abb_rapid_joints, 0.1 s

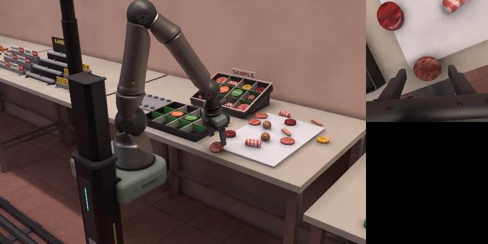R joints 56 4 19 143 23 24 -40, 330 -167 58, 26 4 -97, -27 -96 -11, 72. Torso joints 487. Base. Camera -831 -1109 762, 66 64 -39, 69 -72 -3
MoveAbsJ [55.7,4.2,19.2,142.9,23.0,24.2,-40.1], vmax, fine, tool0;
g_MoveTo 72.2;
Set_torso [487.3];
Set_base [0.0,0.0,0.0];

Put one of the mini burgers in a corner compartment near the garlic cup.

MoveAbsJ [55.5,4.6,19.3,142.9,22.3,23.7,-40.3], vmax, fine, tool0;
